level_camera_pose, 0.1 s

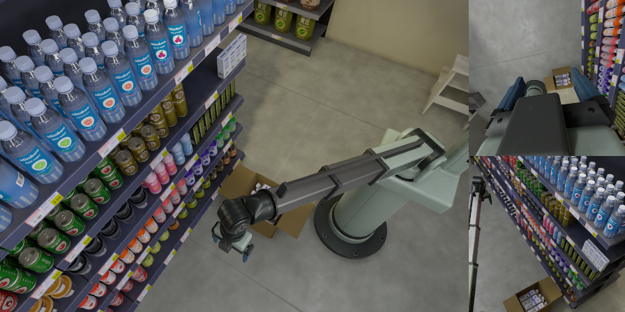R -17 910 253, -4 100 -6, -83 0 56, 94. Camera 2028, -1 84 54, 100 1 0
R496727313496600494417500556094

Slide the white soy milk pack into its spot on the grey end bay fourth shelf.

R499728326493599490417500556094
